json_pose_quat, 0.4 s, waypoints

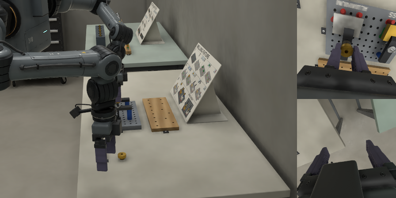R 401 -356 200, 0 0 -100, 0 -100 0, 94. L 289 318 125, 0 0 -100, -26 97 0, 29. Base. Camera 685 -1424 793, -14 92 -35, 99 14 -2
{"right": {"position": [0.401, -0.356, 0.200], "rotation": [0.000, 1.000, 0.000, 0.000], "gripper": 0.094}, "left": {"position": [0.289, 0.318, 0.125], "rotation": [0.000, 0.132, -0.991, 0.000], "gripper": 0.029}, "base": [0.000, 0.000, 0.000]}

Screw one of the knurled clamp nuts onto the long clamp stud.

{"right": {"position": [0.401, -0.355, 0.200]}, "left": {"position": [0.289, 0.318, 0.124], "rotation": [0.000, 0.130, -0.992, 0.000], "gripper": 0.000}}
